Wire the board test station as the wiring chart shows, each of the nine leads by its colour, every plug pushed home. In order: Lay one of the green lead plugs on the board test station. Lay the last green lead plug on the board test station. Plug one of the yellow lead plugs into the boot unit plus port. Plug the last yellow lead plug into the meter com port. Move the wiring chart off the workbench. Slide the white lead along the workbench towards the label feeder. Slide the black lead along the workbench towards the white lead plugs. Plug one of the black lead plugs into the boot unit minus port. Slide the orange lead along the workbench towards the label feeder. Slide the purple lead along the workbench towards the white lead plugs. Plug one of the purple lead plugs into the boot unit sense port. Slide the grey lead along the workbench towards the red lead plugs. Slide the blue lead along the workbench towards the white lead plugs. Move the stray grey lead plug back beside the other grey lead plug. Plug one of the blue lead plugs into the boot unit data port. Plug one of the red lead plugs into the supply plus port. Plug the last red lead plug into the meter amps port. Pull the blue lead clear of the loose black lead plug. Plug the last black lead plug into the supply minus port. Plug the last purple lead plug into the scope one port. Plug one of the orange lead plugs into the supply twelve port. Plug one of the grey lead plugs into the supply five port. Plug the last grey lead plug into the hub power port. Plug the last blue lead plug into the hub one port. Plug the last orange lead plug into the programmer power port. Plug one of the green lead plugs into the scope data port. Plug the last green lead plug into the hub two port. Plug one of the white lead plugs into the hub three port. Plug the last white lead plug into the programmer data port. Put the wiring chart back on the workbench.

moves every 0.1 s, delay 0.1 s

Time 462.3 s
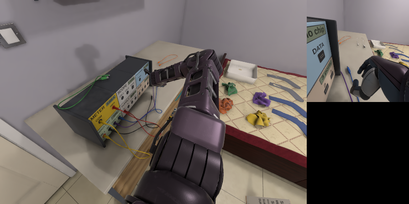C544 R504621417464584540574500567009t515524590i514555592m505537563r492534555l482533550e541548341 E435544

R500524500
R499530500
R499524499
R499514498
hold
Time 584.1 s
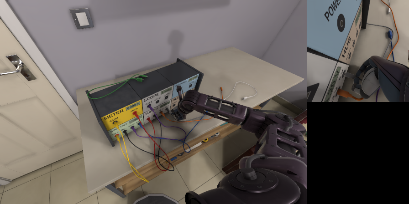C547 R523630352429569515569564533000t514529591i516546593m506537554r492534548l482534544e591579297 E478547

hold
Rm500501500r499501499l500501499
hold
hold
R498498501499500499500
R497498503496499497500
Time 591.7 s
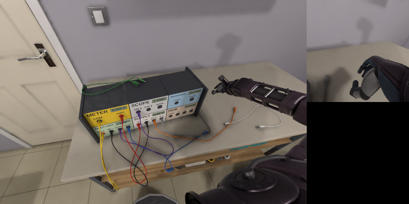C547 R584615382457584534562500579012t514522590i514556591m506537562r492534555l482532550e602557285 E478547

B493465530
B495476521
B498488510
hold
hold
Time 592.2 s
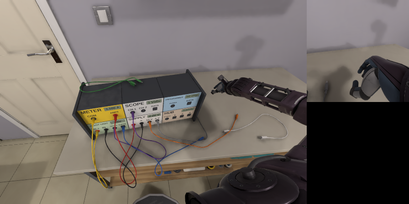C547 R583614382457584534562500579012t514522590i514556591m506537562r492534555l482532550e603556287 E478547

hold
hold
hold
hold
hold
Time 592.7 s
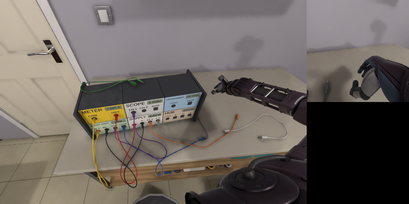C547 R584615382457584534562500579012t514522590i514556591m506537562r492534555l482532550e604556287 E478547

R489498514
R480498528
R477507532
R482518524
R489527513
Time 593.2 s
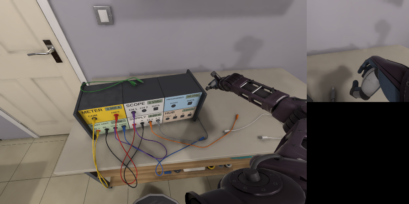C547 R577617393457584533562500579012t514522590i514556591m506537562r492534555l482532550e597567294 E478547

R495529504
R499520499
R500508499
hold
hold
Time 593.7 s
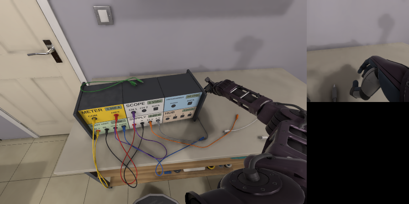C547 R576625394457584534562500579012t514522590i514556591m506537562r492534555l482532550e594572296 E478547

hold
hold
hold
R500499499
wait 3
R483504498499488499500t500505500i500495500
R467510498499476498500
R459515498499468498500i501495500
R462517499499468497500i501495500
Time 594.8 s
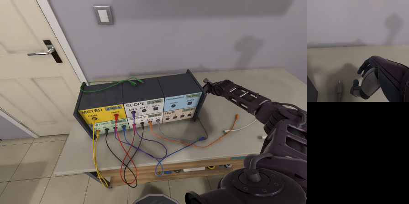C547 R568628393453585524545500589006t514526591i515552592m506537562r492534555l482532550e592574299 E478547

R471518499499472497500i501495500
R480520499500478498500t500496500i500495500
R489519499500487499500i500495500
R496517498i500495500
R499510498t500502499i500499499
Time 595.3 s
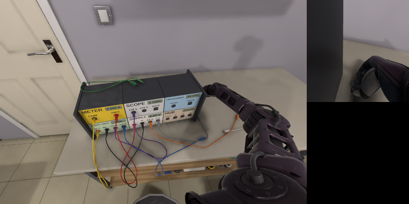C547 R558637393450586505510500599005t514525590i516546592m506537562r492534555l482532550e584581303 E478547

Rt501510497i501494496m500500499r500500499l500501499
Rt500505500i500498500m500500501r500500501l501500500
R499501499500499500500t500504501r500500501
Rt500503502r500500501l500500501
R499500499500500500500t500504500
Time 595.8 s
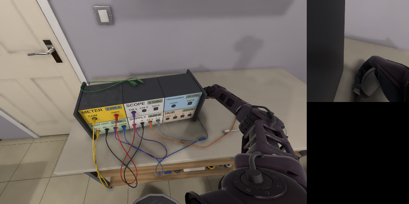C547 R558639393450587505509500600000t514530590i516542591m506537562r492534556l482533550e583583304 E478547

R502500499500503500500t500505500
R509500499500507500500t500505500
R516500498500511500500t501506496i501493496m500500499r500500499l501500499
R519500498500513500500t502513491i503487490m500500497r500500497l501500498
R519500498500513500500t504518486i504482485
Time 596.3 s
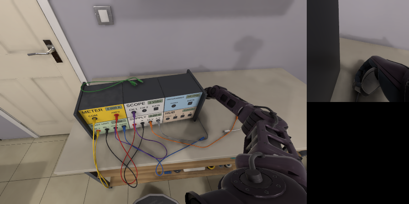C547 R561639393451587509517500599000t514534591i517542592m506537562r492534555l482533550e585581302 E478547

R519499499500513500500t503514491i502487490m500500497l501500498
R514499499500510500500t502509495i501491494m500500497r500500498l501500498
Rt502508495r500500498
R501499499t503510494i502490493m500500497r500500498l500500498
R499499499t503512492i502488491r500500498l500500498
